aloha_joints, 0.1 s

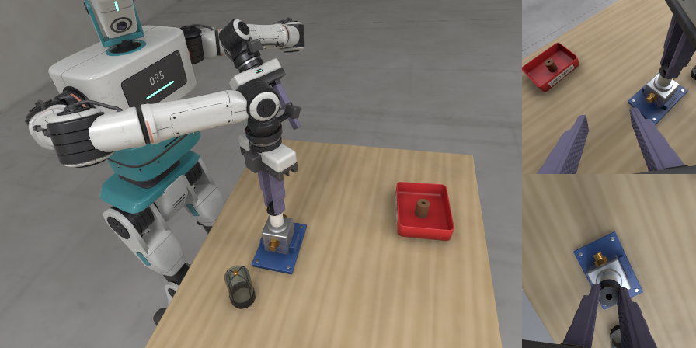R joints 109 19 -106 76 -71 85 164, 528 -97 146, 0 0 -100, 94 -35 0, 25. L joints 83 39 -64 131 -117 93 63, 463 78 219, 60 -24 -77, -37 -93 0, 58. Torso joints 360. Base. Camera 875 -568 713, -48 61 -63, 84 53 -13
[1.452, 0.679, -1.119, 2.281, -2.042, 1.628, 1.098, 0.46, 1.895, 0.337, -1.855, 1.328, -1.231, 1.484, 2.864, 0.19, 0.360, 0.000, 0.000, 0.000]

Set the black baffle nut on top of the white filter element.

[1.452, 0.679, -1.119, 2.281, -2.041, 1.628, 1.097, 0.46, 1.894, 0.337, -1.856, 1.329, -1.232, 1.483, 2.864, 0.28, 0.360, 0.000, 0.000, 0.000]
